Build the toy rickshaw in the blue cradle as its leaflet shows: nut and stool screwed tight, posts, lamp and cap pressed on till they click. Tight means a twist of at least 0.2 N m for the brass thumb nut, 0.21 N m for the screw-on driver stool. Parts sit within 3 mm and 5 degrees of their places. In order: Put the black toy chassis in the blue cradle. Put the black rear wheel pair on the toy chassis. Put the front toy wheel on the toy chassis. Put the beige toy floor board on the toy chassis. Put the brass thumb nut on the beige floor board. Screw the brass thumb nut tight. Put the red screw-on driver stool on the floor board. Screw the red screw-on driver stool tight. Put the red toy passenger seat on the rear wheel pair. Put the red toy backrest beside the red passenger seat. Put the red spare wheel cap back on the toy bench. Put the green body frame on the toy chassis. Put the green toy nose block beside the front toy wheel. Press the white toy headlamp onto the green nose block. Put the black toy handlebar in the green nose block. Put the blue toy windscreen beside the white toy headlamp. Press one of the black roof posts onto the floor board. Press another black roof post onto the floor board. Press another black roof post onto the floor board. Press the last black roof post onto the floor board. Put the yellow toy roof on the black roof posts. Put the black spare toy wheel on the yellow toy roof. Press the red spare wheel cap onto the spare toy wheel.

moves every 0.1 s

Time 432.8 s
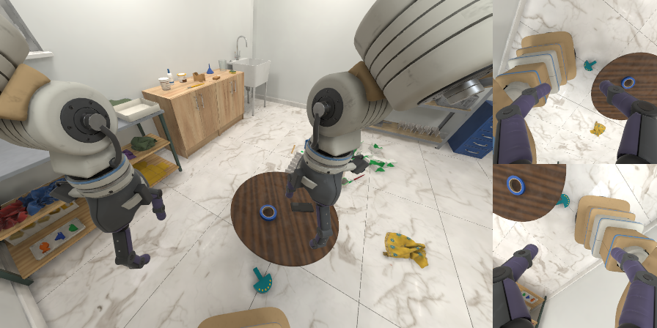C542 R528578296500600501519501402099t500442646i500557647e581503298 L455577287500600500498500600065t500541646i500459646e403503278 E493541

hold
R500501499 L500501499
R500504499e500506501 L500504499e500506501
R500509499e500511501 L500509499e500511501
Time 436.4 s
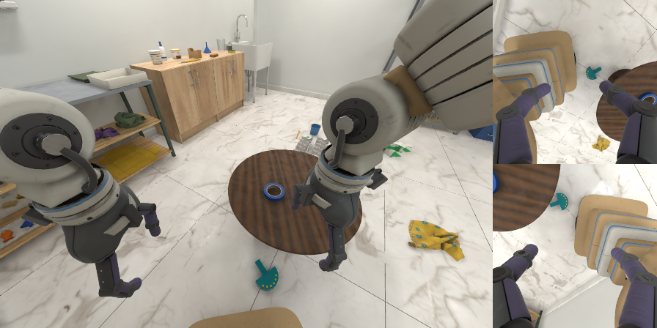C542 R529577287500600501519501402099t500442646i500557647e581503295 L456577278500600500498500600065t500541646i500459646e403503275 E493541

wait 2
L500500499
R500502499 L500503499
R500506499e500508502 L500507499e500508502
R500512499e500514503 L500512499e500514503
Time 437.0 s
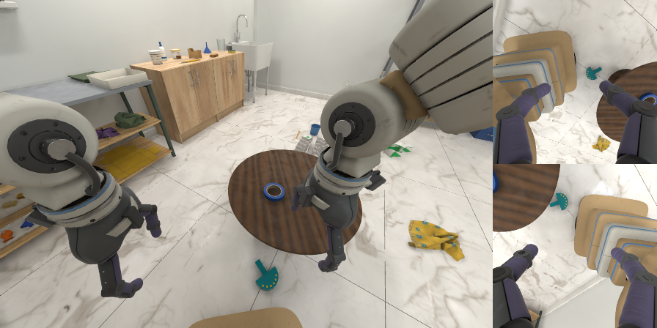C542 R529578287500600501519501402099t500442646i500557647e581503295 L456578278500600500498500600065t500541646i500459646e403503276 E493541

R500516499e500519503 L500516499e500519503
R500519499e500522504 L500519499e500522504
R500524499e499526506 L500523499e500525506
R500528499499500500500e498528508 L500527499499500500500e500528508
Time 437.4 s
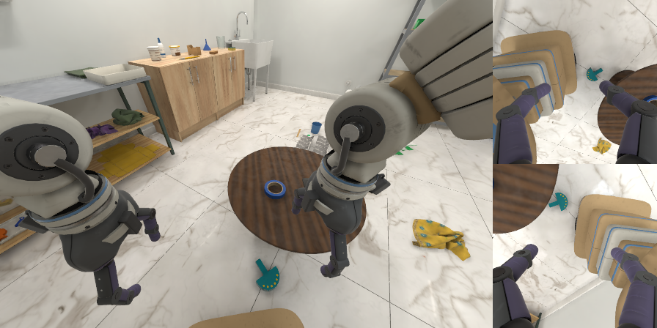C542 R529578285500600501519501402099t500442646i500557647e581504294 L456577276500600500498500600065t500541646i500459646e403504275 E493541

R500525499e499526507 L500525499e500526507
R500522499e499524506 L500523499e500524506
R500518499e499521504 L501519499e500521504
R500519499e499522505 L501519499e500522505
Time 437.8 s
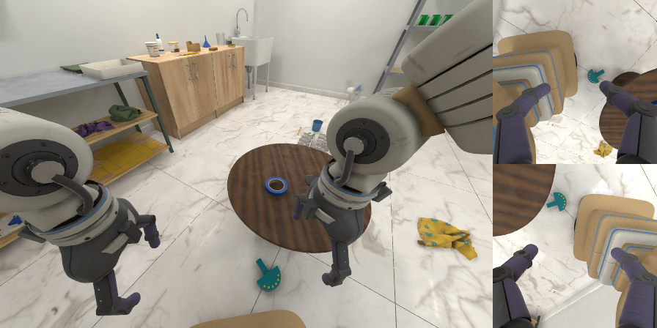C542 R529579283500600500519500402099t500442646i500557647e581505294 L456579273500600499498501600065t500541646i500459646e403505275 E493541

R500520499e499523505 L500519499e499523505
R500521499e499524506 L500521499e499525506
R500519499e499523505 L500520499e499523505
R501521499e499525506 L500521499e500525506
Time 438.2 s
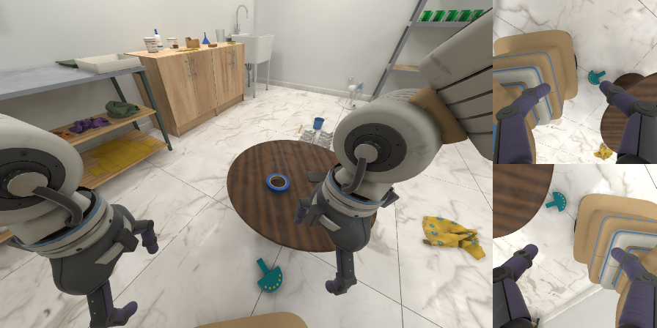C542 R529579280500600500520500402099t500442646i500557647e581505293 L456578271500600499498501600065t500541646i500459646e404504274 E493541

R501523499e499525506 L500522499e500526507
R500521499e498524506 L500521499e500524507
R500520499e498523506 L500520499e500523506
R500519499e498523506 L501519499e500522506
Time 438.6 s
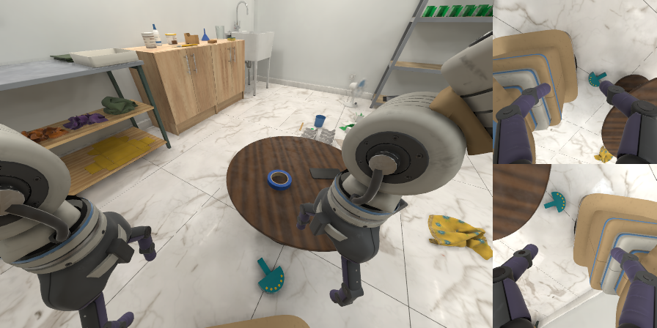C542 R530579277500600500519500402099t500442646i500557647e580505292 L457578268500600499498501600065t500541646i500459646e404505273 E493541

R500519499e498523506 L501519498e500523506
R500520499e498524506 L500520499e500524506
R500522499e498525507 L500522499e500526507
R500522498e498525507 L500522499e500526508
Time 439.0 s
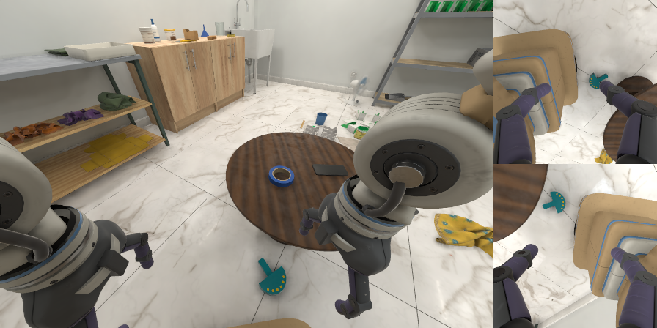C542 R530578273500600500519500402099t500442646i500557647e580504291 L457577264500600499498501600065t500541646i500459646e405504272 E493541

R500521498e498525507 L500521499e500525507
R500521499e498525507 L500521499e500525507
R500522499e497526508 L500523499e500526508
R500522499e497525508 L500522499e501526508
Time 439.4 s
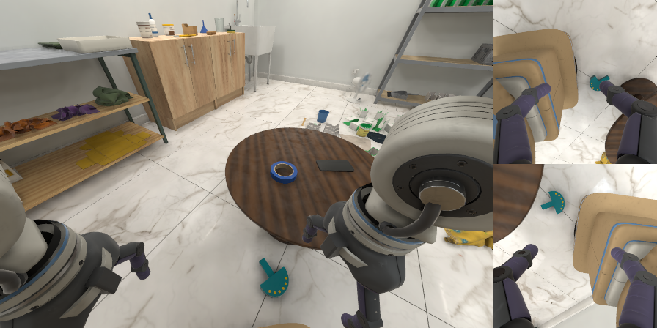C542 R530577269500600500520500402099t500442646i500557647e579504290 L457577260500600499498501600065t500541646i500459646e406504272 E493541

R500520499e497524507 L500520499e501524508
R500519499e498523507 L500519498e501524508
R501516499e498521506 L501516498e501521506
R500512499501500500500e499518504 L501512499e498512500
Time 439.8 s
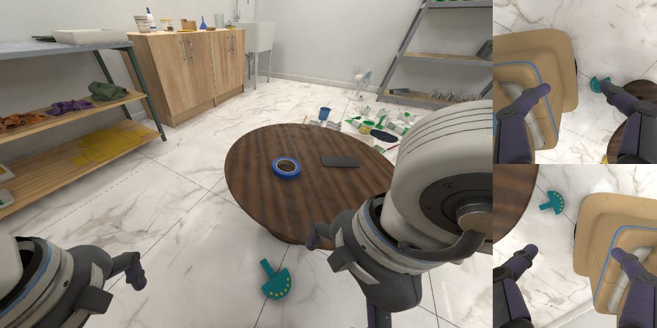C542 R531576266500600500519500402099t500442646i500557647e579504289 L458576257500600499498501600065t500541646i500459646e407504271 E493541

R500507498e499512502 L500507499501500500500e494498490
Le493489485
hold
hold
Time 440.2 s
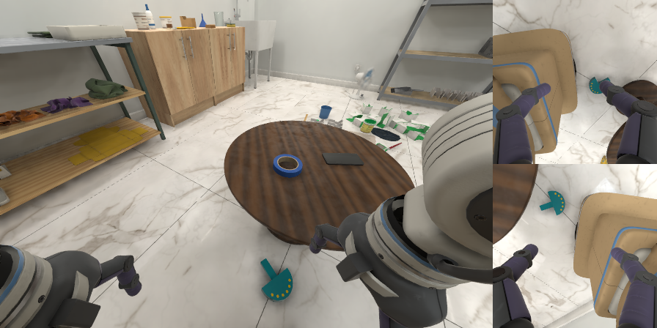C542 R531574264500600501519501402099t500442646i500557647e579502288 L458573255500600500498500600065t500541646i500459646e405497265 E493541

hold
hold
B499501499
B491504499
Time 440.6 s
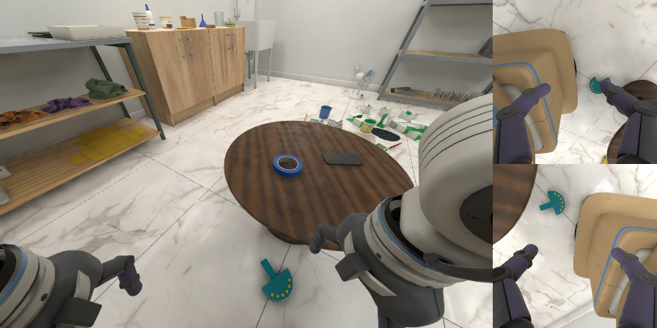C542 R531574264500600501519501402099t500442646i500557647e579502288 L458574255500600500498500600065t500541646i500459646e405497265 E493541

B479509500
B470513500
B472512500
B483507500
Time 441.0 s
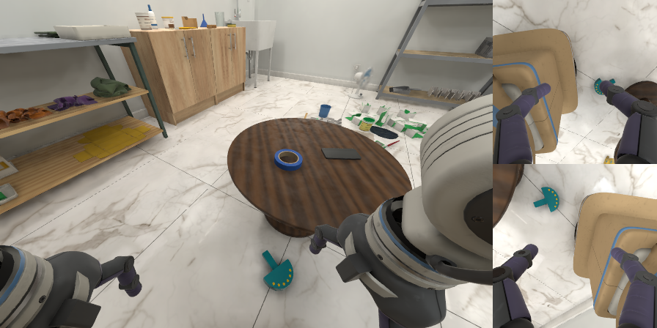C541 R531574264500600501519501402099t500442646i500557647e579502288 L458574255500600500498500600065t500541646i500459646e405497265 E493541

hold
hold
hold
hold
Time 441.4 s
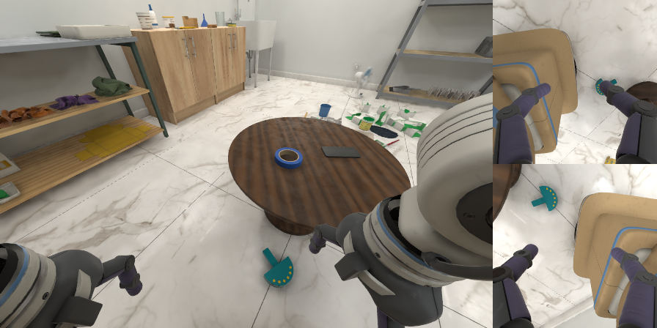C542 R531574264500600501519501402099t500442646i500557647e579502288 L458574255500600500498500600065t500541646i500459646e405497265 E493541

hold
hold
R500505504t500498500i500502500e503502501
R499513509t500496500i500504500e504502501
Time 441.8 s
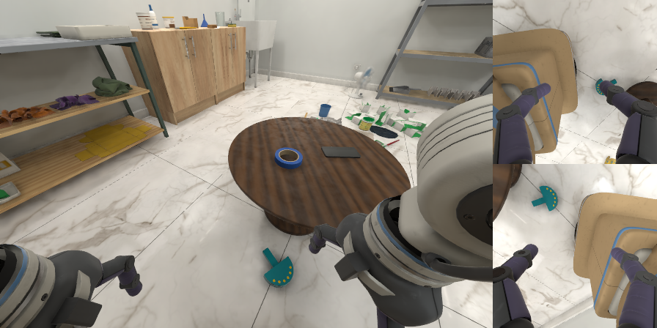C542 R531575265500600501519501402100t500442646i500558647e579502288 L458574255500600500498500600065t500541646i500459646e405497265 E493541

R498525513e503504502
R498535515t500497500i500503500e500507504
R498544510e494506505
R498550504e483489495
